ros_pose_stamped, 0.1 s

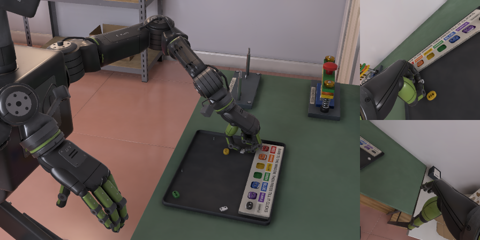R 383 -273 211, 0 0 -100, 100 0 0, 96, tips 15 -12 123, 21 106 124, 4 106 125, -13 107 122, -28 104 102. L 538 285 1, 3 0 -100, -100 -7 -3, 1, tips 17 -35 106, 18 -57 108, 6 -43 69, -10 -41 61, -22 -40 55. Base. Camera 745 -843 789, -28 81 -52, 94 33 0
right_pose: {position: {x: 0.3835, y: -0.2734, z: 0.2114}, orientation: {x: 0.707, y: 0.708, z: 0.000, w: 0.002}}
right_gripper: {position: 0.0960}
right_thumb: {thumb_x: 0.0149, thumb_y: -0.0120, thumb_z: 0.1231}
right_index: {index_x: 0.0211, index_y: 0.1056, index_z: 0.1242}
right_middle: {middle_x: 0.0040, middle_y: 0.1063, middle_z: 0.1253}
right_ring: {ring_x: -0.0125, ring_y: 0.1067, ring_z: 0.1216}
right_little: {little_x: -0.0281, little_y: 0.1044, little_z: 0.1022}
left_pose: {position: {x: 0.5383, y: 0.2851, z: 0.0014}, orientation: {x: -0.733, y: 0.681, z: -0.010, w: 0.011}}
left_gripper: {position: 0.0006}
left_thumb: {thumb_x: 0.0174, thumb_y: -0.0345, thumb_z: 0.1058}
left_index: {index_x: 0.0184, index_y: -0.0568, index_z: 0.1080}
left_middle: {middle_x: 0.0065, middle_y: -0.0435, middle_z: 0.0686}
left_ring: {ring_x: -0.0096, ring_y: -0.0415, ring_z: 0.0610}
left_little: {little_x: -0.0216, little_y: -0.0404, little_z: 0.0552}
base: {forward: 0.0000, left: 0.0000, turn_left: 0.000}

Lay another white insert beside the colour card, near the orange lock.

right_pose: {position: {x: 0.3837, y: -0.2735, z: 0.2113}, orientation: {x: 0.707, y: 0.708, z: 0.001, w: 0.003}}
left_pose: {position: {x: 0.5383, y: 0.2850, z: 0.0013}, orientation: {x: -0.733, y: 0.681, z: -0.010, w: 0.011}}
left_gripper: {position: 0.0000}
left_index: {index_x: 0.0183, index_y: -0.0545, index_z: 0.1066}
left_middle: {middle_x: 0.0064, middle_y: -0.0435, middle_z: 0.0691}
left_ring: {ring_x: -0.0097, ring_y: -0.0410, ring_z: 0.0619}
left_little: {little_x: -0.0213, little_y: -0.0404, little_z: 0.0551}
base: {forward: -0.0001, left: -0.0001, turn_left: 0.000}
